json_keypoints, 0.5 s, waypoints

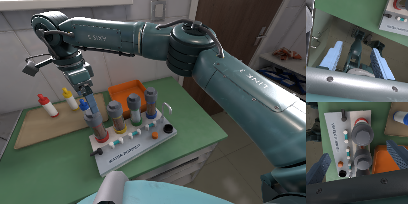R 472 112 1074, -3 0 -100, 89 46 -3, 110. L 301 277 1203, 1 -1 -100, 29 -96 1, 56. Base. Camera 110 -20 1361, 71 -18 -68, -25 -97 0
{"right": {"points": [476.0, 112.2, 1194.4, 414.8, 82.3, 1076.1, 530.1, 142.2, 1072.7]}, "left": {"points": [300.1, 278.0, 1322.7, 311.8, 240.8, 1203.1, 289.8, 313.4, 1202.3]}, "base": [0.0, 0.0, 0.000]}

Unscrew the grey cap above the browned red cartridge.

{"right": {"points": [484.8, 119.6, 1194.5, 421.8, 101.3, 1074.9, 546.4, 138.4, 1074.2]}, "left": {"points": [300.1, 277.7, 1323.2, 311.9, 240.4, 1203.5, 289.9, 313.0, 1202.8]}, "base": [-0.1, -0.1, 0.000]}
